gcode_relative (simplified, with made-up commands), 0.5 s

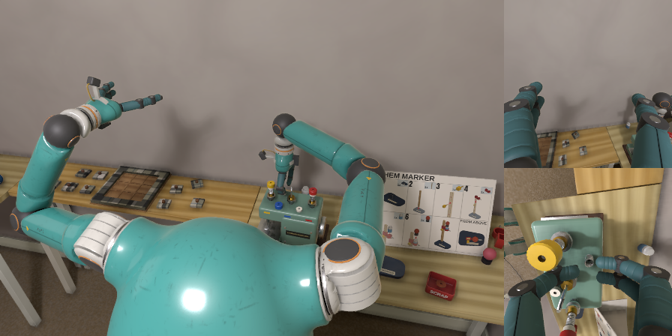R 573 -34 187, -1 -1 -100, 100 -6 -1, 21, tips 0 -20 129, 12 18 130, -12 18 130. L 416 342 567, 98 -17 -7, -17 -99 -2, 126, tips 0 75 145, 12 -74 147, -12 -74 147. Base. Camera -401 -199 985, 78 22 -59, 24 -97 -4

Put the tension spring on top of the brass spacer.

T1 G91 G1 X-0.3 Y0.0 Z-8.1
